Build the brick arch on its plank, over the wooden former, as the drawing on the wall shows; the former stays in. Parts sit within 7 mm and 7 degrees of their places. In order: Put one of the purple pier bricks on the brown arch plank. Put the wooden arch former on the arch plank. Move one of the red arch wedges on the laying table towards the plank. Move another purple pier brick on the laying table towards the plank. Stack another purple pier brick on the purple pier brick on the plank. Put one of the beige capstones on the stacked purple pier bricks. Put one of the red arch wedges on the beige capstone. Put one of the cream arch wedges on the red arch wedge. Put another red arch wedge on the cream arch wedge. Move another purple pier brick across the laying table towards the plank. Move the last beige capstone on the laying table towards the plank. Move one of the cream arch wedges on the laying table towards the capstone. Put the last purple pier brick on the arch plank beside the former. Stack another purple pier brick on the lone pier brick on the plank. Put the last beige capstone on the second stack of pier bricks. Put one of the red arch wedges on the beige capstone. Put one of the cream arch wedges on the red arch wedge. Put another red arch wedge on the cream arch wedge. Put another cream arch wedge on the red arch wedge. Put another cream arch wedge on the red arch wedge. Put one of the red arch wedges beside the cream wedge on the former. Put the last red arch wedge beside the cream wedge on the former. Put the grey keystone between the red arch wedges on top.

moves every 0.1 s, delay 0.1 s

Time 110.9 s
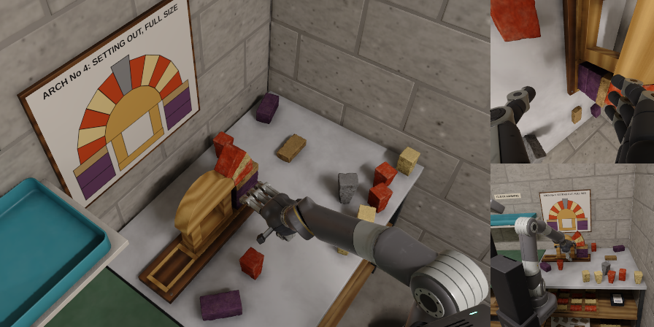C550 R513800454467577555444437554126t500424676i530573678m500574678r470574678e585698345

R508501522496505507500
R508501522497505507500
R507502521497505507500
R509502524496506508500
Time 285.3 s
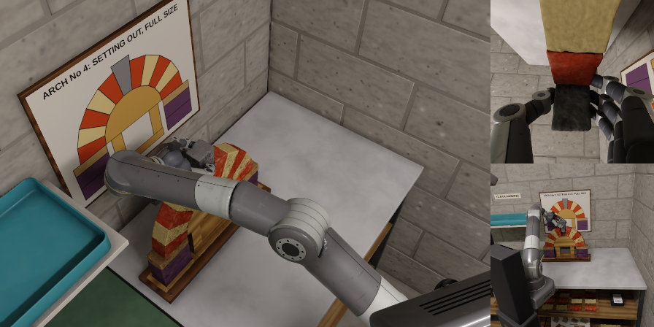C550 R467751458548561563420500561046t500464675i530534678m500534678r470534678e524702376

R500513499
R500511499
R501509500
R501507500
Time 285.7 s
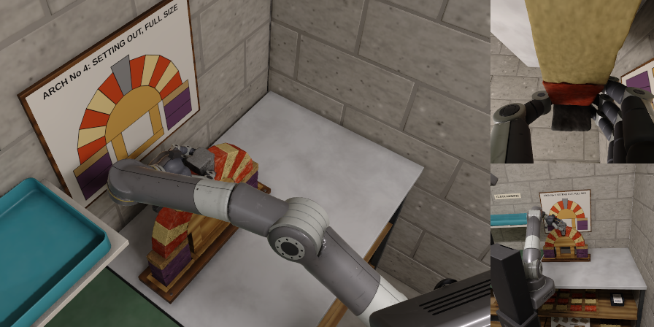C550 R467757458548560563420500561046t500464675i530534678m500534678r470534678e524703376

R501506500t500516496i500490498m500491498r500491498
R500503499t500506499i500497500m500497500r500497500
R500501499t500499500i500501500m500501500r500501500
Rt500498500i500502500m500502500r500502500
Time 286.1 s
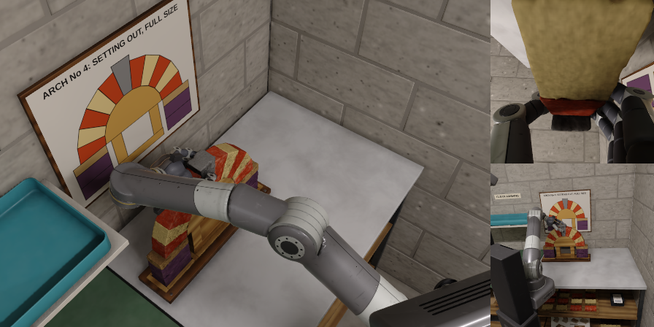C550 R467759458548560563420500561049t500463676i530535679m500535678r470535678e524703377

Rt500497500i500503500m500503500r500503500
Rt500496500i500504500m500504500r500504500
Rt500492500i500507500m500507500r500507500
Rt500494500
hold
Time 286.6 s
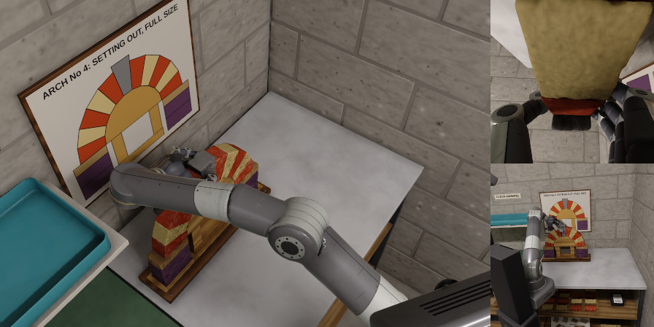C550 R467759458548560563420500561060t500457676i530541678m500541678r470541678e524703377

hold
R499495498
R497488496
R495480493
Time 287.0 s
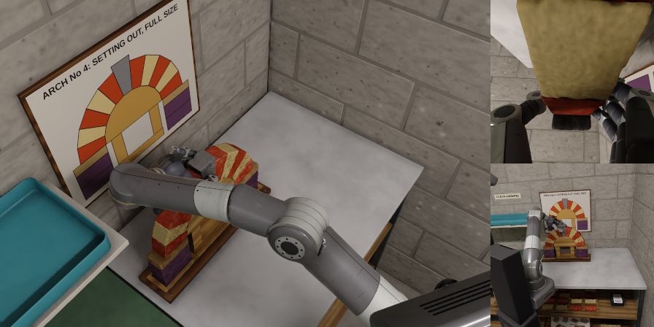C550 R466756457548561563420500560065t500455676i530543678m500543678r470543678e523703376

R494473491t500498500i500501500m500502500r500501500
R495466485t500490500i500510500m500510500r500510500
R498462479501500501500t500482500i500518500m500518500r500518500
R509465474t500482500i500518500m500517500r500518500
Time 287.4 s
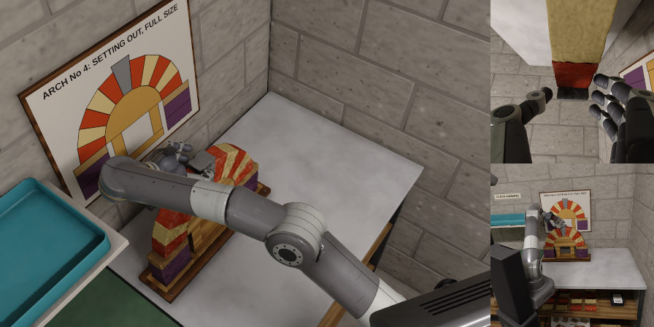C550 R464744452548561563420500560075t500450676i530548679m500549678r470548678e523700370

R525474472500500500500e530466487
R538484474
R544490478
R546495480
